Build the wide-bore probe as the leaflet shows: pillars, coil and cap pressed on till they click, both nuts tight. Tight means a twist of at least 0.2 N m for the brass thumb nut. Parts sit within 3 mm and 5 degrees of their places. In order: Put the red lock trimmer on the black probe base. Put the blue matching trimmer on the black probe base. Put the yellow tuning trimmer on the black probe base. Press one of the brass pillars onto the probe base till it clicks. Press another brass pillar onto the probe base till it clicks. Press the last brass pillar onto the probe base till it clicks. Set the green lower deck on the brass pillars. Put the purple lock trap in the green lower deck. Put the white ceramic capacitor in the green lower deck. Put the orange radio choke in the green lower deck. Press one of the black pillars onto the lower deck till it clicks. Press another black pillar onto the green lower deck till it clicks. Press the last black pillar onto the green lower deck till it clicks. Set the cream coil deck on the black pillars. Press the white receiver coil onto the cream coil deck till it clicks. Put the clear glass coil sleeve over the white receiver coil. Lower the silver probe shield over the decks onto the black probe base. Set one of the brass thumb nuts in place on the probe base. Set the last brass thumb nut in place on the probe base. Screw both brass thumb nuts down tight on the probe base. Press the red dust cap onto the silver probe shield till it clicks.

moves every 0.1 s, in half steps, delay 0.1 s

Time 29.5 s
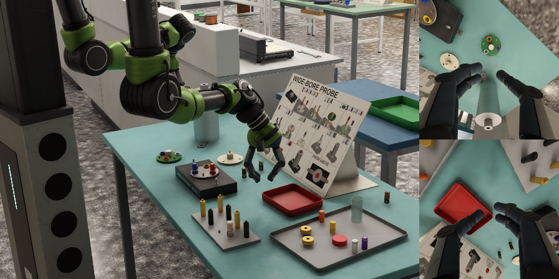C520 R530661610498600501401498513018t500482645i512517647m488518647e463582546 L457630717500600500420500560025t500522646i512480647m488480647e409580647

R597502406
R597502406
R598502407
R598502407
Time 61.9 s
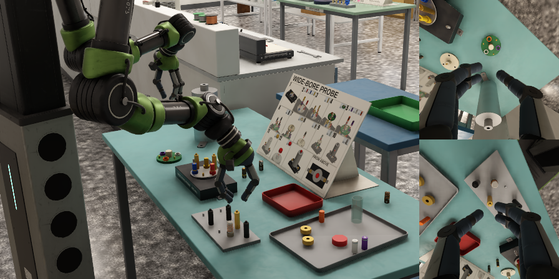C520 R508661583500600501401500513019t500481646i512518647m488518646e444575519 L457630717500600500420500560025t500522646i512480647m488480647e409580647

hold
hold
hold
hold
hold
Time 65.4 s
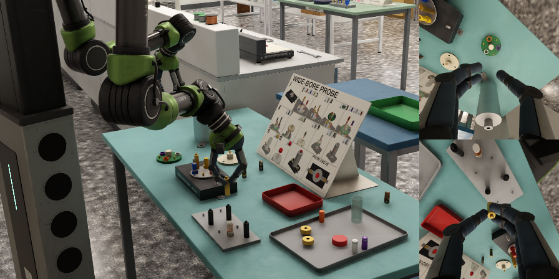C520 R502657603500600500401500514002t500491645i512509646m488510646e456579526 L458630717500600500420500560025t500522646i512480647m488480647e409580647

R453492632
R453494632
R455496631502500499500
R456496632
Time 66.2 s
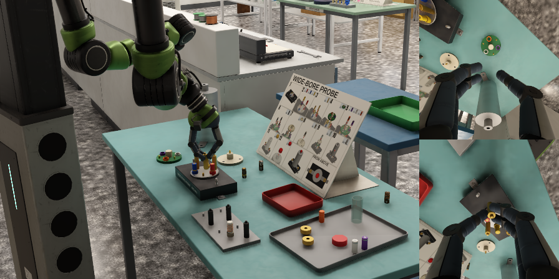C520 R487657647501600500401501514002t500491645i512509646m488510646e465580563 L457630717500600500420500560025t500522646i512480647m488480647e409580647

R491522522
R496514505
hold
hold
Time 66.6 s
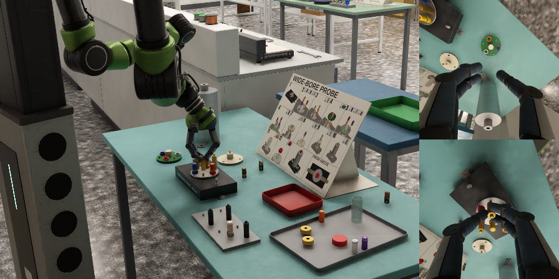C520 R486660651501600500401501514002t500491645i512509646m488510646e465579571 L457630717500600500420500560025t500522646i512480647m488480647e409580647

hold
hold
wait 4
R499500498501500502500
R498504497502500503500
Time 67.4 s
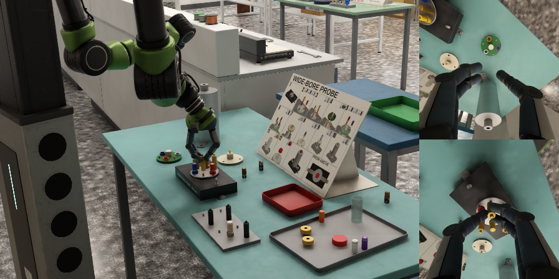C520 R486660651501600500401501514002t500491645i512509646m488510646e465579571 L457630717500600500420500560025t500522646i512480647m488480647e409580647

R498508497
R498512497
R499512498501500502500
R499512498
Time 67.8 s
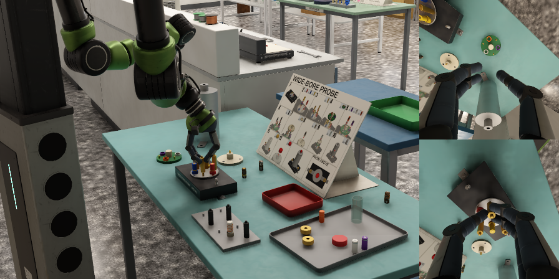C520 R485662651499600501401499514002t500491645i512509646m488510646e465579571 L457630717500600500420500560025t500522646i512480647m488480647e409580647

R500512497
R500514497
R500514497
R498512497
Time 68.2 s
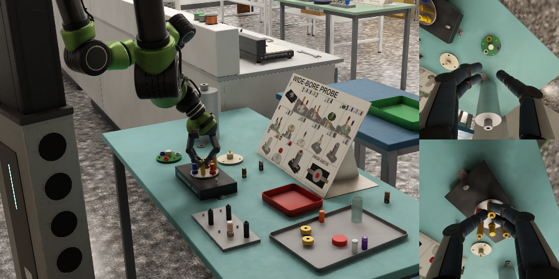C520 R486664651499600501401499514002t500491645i512509646m488510646e465579571 L457630717500600500420500560025t500522646i512480647m488480647e409580647

R499508498
hold
hold
hold
R498502497t500507497i500494498m500494498 L492508496500494500500
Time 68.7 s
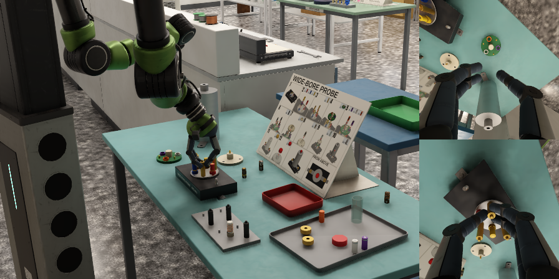C520 R486665651499600501401499514001t500491644i512509646m488510646e465578572 L457630717500600500420500560025t500522646i512480647m488480647e409580647

R498500497t500502499i500499499m500499499 L486518491500486500500
R498498497t500494500i500506500m500505500 L480532490500474500500
Rt500492501i500508501m500507501 L480542490500466500500
R499498498t500491501i500509501m500508501 L484554492500454500500
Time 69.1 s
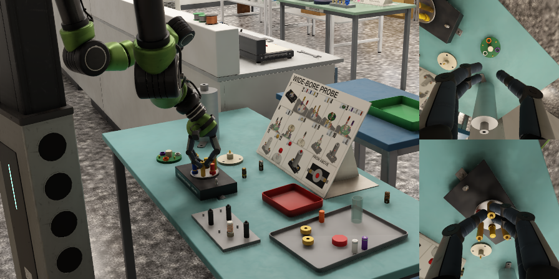C520 R486665651499600501401499514004t500489645i512510646m488511646e465579572 L456633716500600500416500554025t500522646i512480647m488480647e408580646

R499494498t500494501m500505501 L488566494500446500500
R500482497t500498500i500502500m500502500 L494572495502438499500
R500470497 L496576498502434499500
R506458491 L499578498502432499500
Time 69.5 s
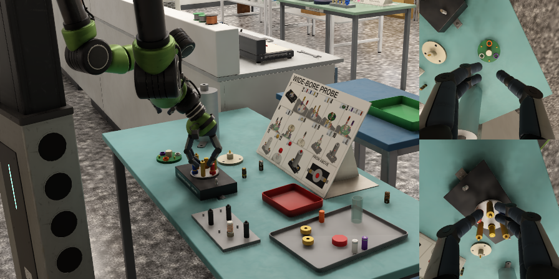C520 R485664651499600501401499514020t500481645i512518647m488517647e465579572 L453644715501600500404500527025t500522646i512480647m488480647e410580649

R511456484500498500500 L499580498500432500500
R527470465 L498578497500434500500
R542490446499496498500 L495574494498440501500
R560510423499492498500 L495562494498454501500
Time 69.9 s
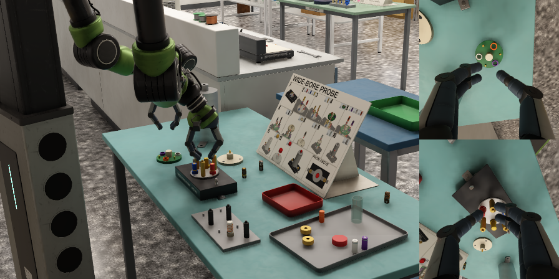C520 R487658649499600501401499513019t500481645i512517647m488517647e465580567 L453657715501600501401501488025t500522646i512480647m488480647e415577655

R574524405499490498500 L496548495498470501500
R581534395499490498500 L498528497500484500500
R583536394499490498500
R579534399499492498500
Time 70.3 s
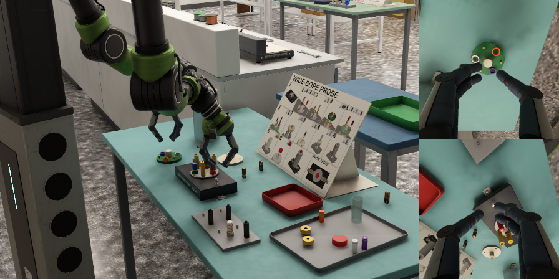C520 R499661635499600500400499508019t500481645i512517647m488517647e466581554 L453667715500600500406500466025t500522646i512480647m488480647e418575661

R574532408500492497500
R558526427
R541518447500496497500
R521508472
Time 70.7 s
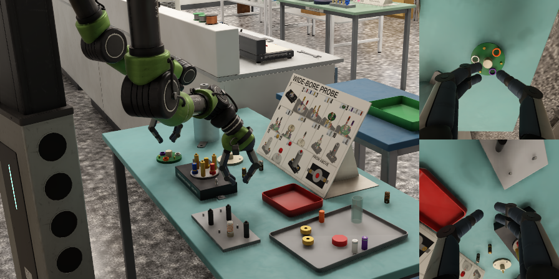C520 R512667619499600500400499504019t500481645i512517647m488517647e463582545 L453667714500600500406500465025t500522646i512480647m488480647e419575661

hold
R502500496499500498500
hold
hold
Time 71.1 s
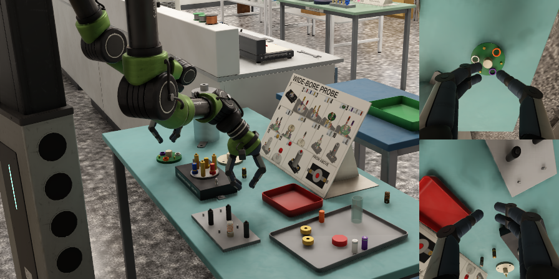C520 R515668616500600500400500503019t500481645i512517647m488517647e462582544 L453667715500600500406500466025t500522646i512480647m488480647e419575661

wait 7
L498498497
hold
hold
hold
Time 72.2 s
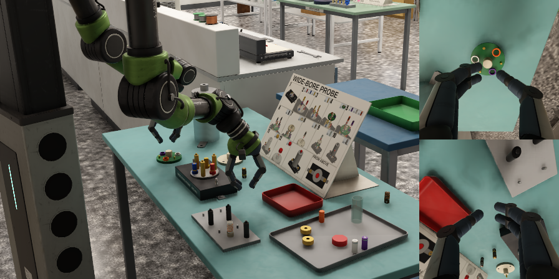C520 R515668616500600500400500503019t500481645i512517647m488517647e462582544 L453667714500600500406500466025t500522646i512480647m488480647e418575661

L500512497
L500526497
L502536499
L500538497
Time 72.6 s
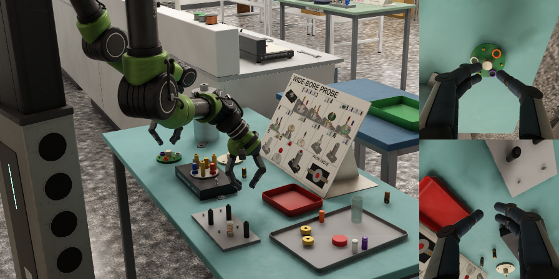C520 R515668616500600500400500503019t500481645i512517647m488517647e462582544 L453670714500600500406500466025t500522646i512480647m488480647e419575662

L502536499
L499532498
L499524498
L499516498t500495500i500504500m500504500
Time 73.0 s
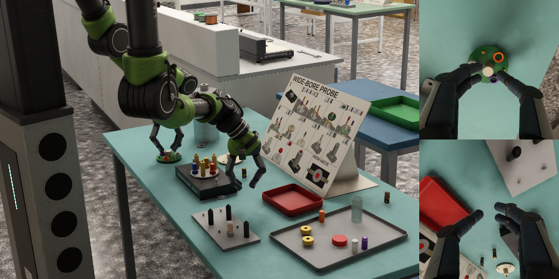C520 R515668616500600500400500503019t500481645i512517647m488517647e462582544 L453676714500600500406500466025t500522646i512480647m488480647e423572666

L499508498t500494500i500505500m500505500
L499504498i500505500m500505500
Lt500494500i500505500m500505500
Lt500499500i500501500m500501500
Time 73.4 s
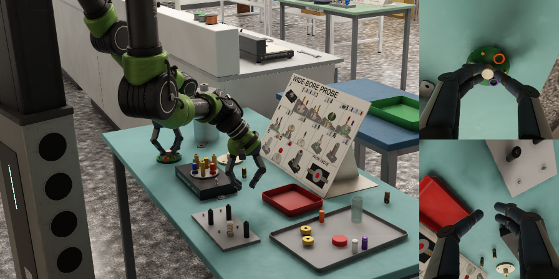C520 R515668616500600500400500503019t500481645i512517647m488517647e462582544 L453678714500600500406500466016t500517646i512484647m488484647e424571668

Lt500495498i500504499m500504499
Lt500490495i500507497m500507497
Lt500487494i500510496m500510496
hold
Lt500488495i500510496m500510496
hold
L499492498
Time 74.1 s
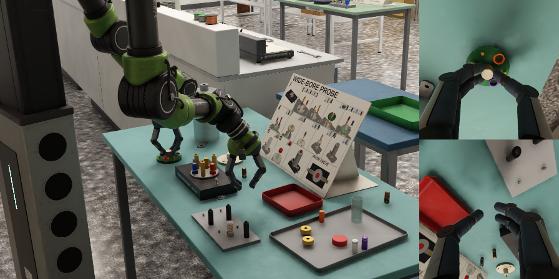C520 R515668616500600500400500503019t500481645i512517647m488517647e462582544 L453678714500600500406500466013t500514645i512485646m488485646e424571668

L499480498500502500500
L502468496500512500500
L502458493500526500500
L506452485500540500500
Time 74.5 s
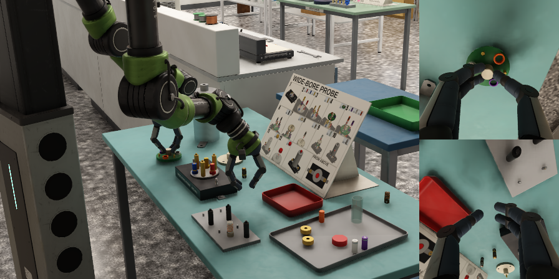C520 R515668616500600500400500503019t500481645i512517647m488517647e462582544 L453676714500600500406500467012t500514645i512485646m488485646e423572666

L509452478500548500500
L514454472500554500500
L518456464500560500500
L522460459500566500500
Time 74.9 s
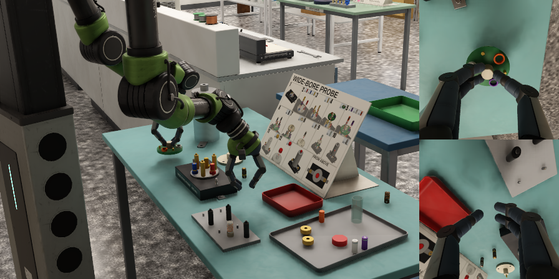C520 R515668616500600500400500503019t500481645i512517647m488517647e462582544 L455668711500600500400500493012t500514645i512485646m488485646e418576657

L524464455500570500500
L524470455502572499500
L524472455502572499500
L524476455502572499500
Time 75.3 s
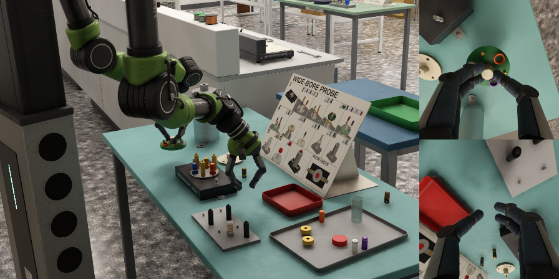C520 R515668616500600500400500503019t500481645i512517647m488517647e462582544 L459662705500600500405500532012t500514645i512485646m488485646e412579647

L524478455500572500500
L524480455500572500500
L525482457500572500500
L524484455500572500500
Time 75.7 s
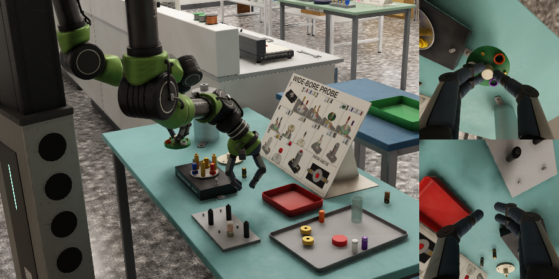C520 R515668616500600500400500503019t500481645i512517647m488517647e462582544 L463659697500600500427500569012t500514645i512485646m488485646e406581641

L525484454500572500500
L525484454499572498500
L524486455499572498500
L524486455500572497500
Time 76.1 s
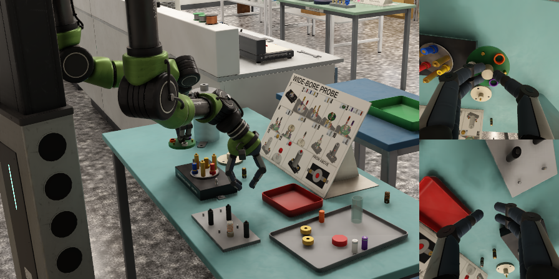C520 R515668616500600500400500503019t500481645i512517647m488517647e462582544 L468656690499600500462500593012t500514645i512485646m488485646e399582636

L525486457502572499500
L525486454500572500500
L525486454499570498500
L525486454499570498500
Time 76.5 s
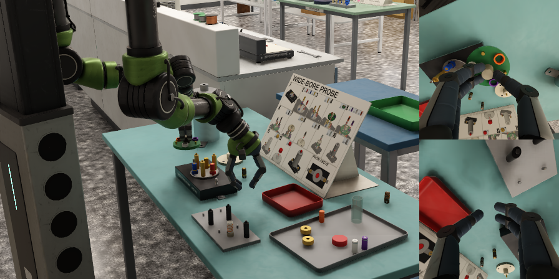C520 R515668616500600500400500503019t500481645i512517647m488517647e462582544 L473654682499600500504500600012t500514645i512485646m488485646e393582634

L527486453499572498500
L528486450499572498500
L529484449499572498500
L528486447499572498500
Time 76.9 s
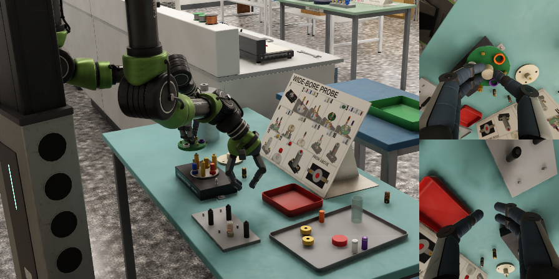C520 R515668616500600500400500503019t500481645i512517647m488517647e462582544 L477652674499600500545500589012t500514645i512485646m488485646e389581632

L530486446500572500500
L530492446500568500500
L531498447499562498500
L523506458499550498500
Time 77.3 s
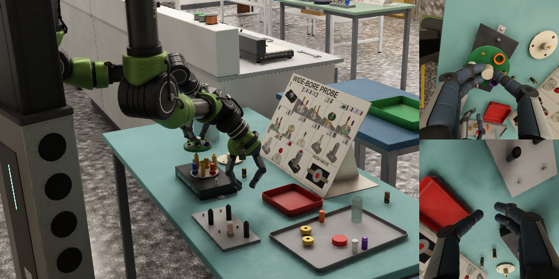C520 R515668616500600500400500503019t500481645i512517647m488517647e462582544 L483650665499600500577501563012t500514645i512485646m488485646e387581632

L514516472499534498500
L506518485499520498500
L501512494
hold
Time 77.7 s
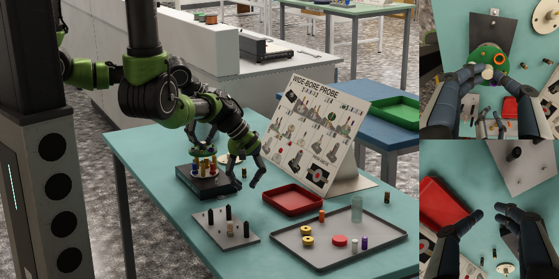C520 R515668616500600500400500503019t500481645i512517647m488517647e462582544 L486652660500600500590500543012t500514645i512485646m488485646e388581633

hold
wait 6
L499500498
L500504500500498500500
L500508500
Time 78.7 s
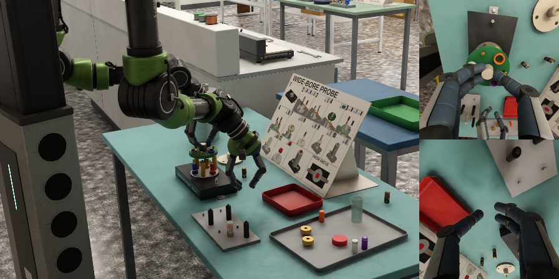C520 R515668616500600500400500503019t500481645i512517647m488517647e462582544 L486653660500600500591500542012t500514645i512485646m488485646e388581633

L500510500
L499512498
L499512498
L499512498
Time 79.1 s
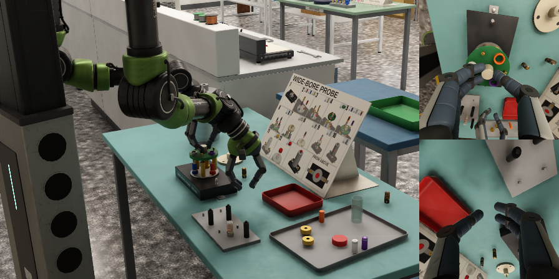C520 R515668616500600500400500503019t500481645i512517647m488517647e462582544 L486655660500600500590500543012t500514645i512485646m488485646e388581633

L499508498
L499504498
hold
hold
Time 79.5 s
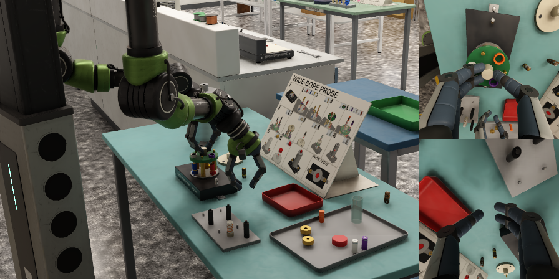C520 R515668616500600500400500503019t500481645i512517647m488517647e462582544 L486656660500600500590500543012t500514645i512485646m488485646e389581633

R507498490500502500500 Lt500494498i500505498m500505498
R521498477500508500500 Lt500499500i500500501m500500501
R542496456500516500500 Lt500502500i500498500m500498500
R562494439500524500500 L497498500t500503500i500497500m500497500
R581490421500534500500 Lt500504499i500496499m500496499
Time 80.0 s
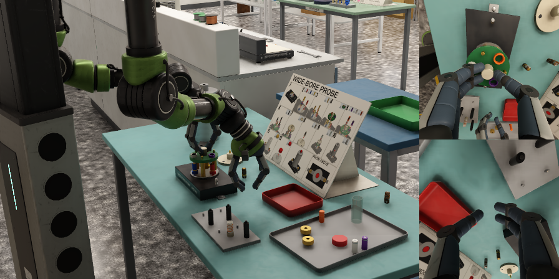C520 R518668613500600500400500507019t500481645i512517647m488517647e462582543 L486656660500600500590500543015t500516645i512484647m488484647e389581633

R594490408500540500500 Lt500503500i500497500m500497500
R599488405499546498500 L500488500t500503500
R600490403499548498500 L497474500500498500500t500505500i500497500m500497500
R597490406499550498500 L490464507500494500500t500504500i500497500m500497500
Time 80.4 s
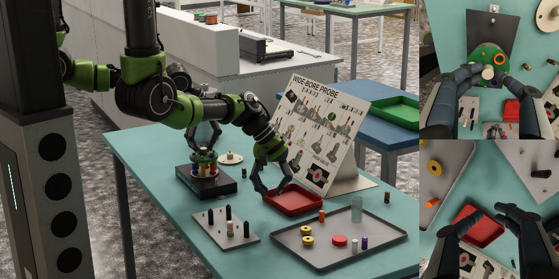C520 R533666599499600500404499528019t500481645i512517647m488517647e461582544 L486656660500600500590500543022t500519645i512480646m488480646e388581633

R597490406499550498500 L477462517500488500500
R595490407499550498500 L457470537500480500500
R595488407499550498500 L437484556500470500500
R595488407499550498500 L422496570500462500500i500499500
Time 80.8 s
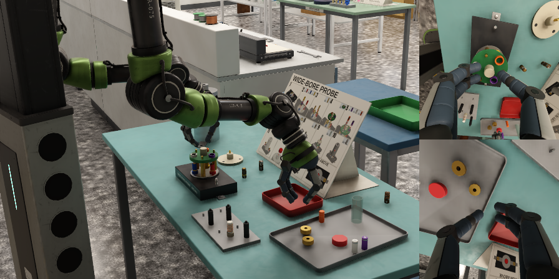C520 R550665583499600501416499555019t500481645i512517647m488517647e466582549 L483650663500600499588500548029t500523645i512478646m488478646e386581632

R599488405497550500500 L414504576500458500500
R600488403497548500500 L414508576500456500500t500501500
R602490402497546500500 L418508573501454502500
R594498408499542498500 L421510571503454500500
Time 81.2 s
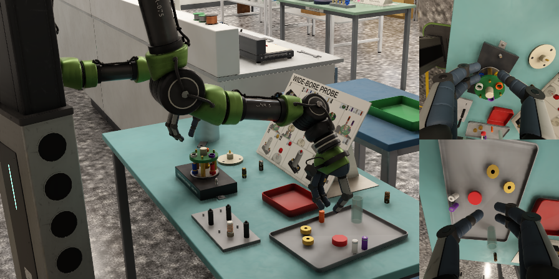C520 R567663568499600501435499576019t500481645i512517647m488517647e479580553 L470650675501600499574501567029t500523645i512477646m488478646e380580627

R582506419499534498500 L421508568503454500500
R557516446499524498500 L420510569501454502500
R530522470497514500500 L420508569501454502500
R509518488 L419510572501454502500
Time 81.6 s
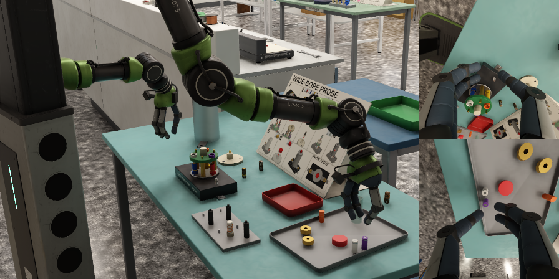C520 R582664554499600501453499588019t500481645i512517647m488517647e495576554 L457652687501600499554501584030t500524645i512477646m488478646e379579622

L418510573501452502500
R499500498 L417510576501452502500
L414510579501454502500
L417510576501458502500
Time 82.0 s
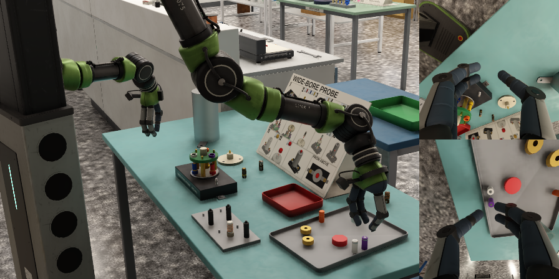C520 R583667553499600500455500589019t500481645i512517647m488517647e498575554 L443654699501600499529501596030t500524645i512477646m488478646e382579619

L422508570501464502500
L439506555502474503500
L457504539502482503500
L474502522
